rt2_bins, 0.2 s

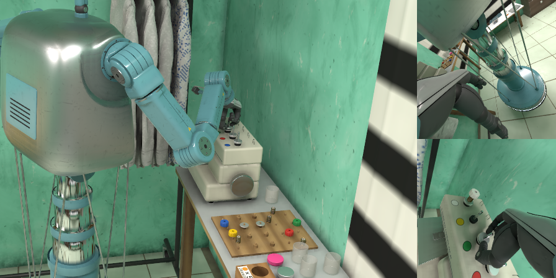R 500 -186 972, 0 0 -100, 99 14 0, 11, tips 17 28 107, 17 64 108, 7 45 63. L 128 261 828, -1 9 -100, 8 99 9, 96, tips 15 12 123, 21 -106 124, 4 -106 125. Base. Camera -889 -1500 1752, 64 65 -40, 73 -68 6

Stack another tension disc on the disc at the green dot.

0 129 128 126 128 128 128 255 128 128 128 128 128 128 128 128 128 128 128 128 128 128 128 0 128 128 128 128 128 128 128 128 128 128 128 128
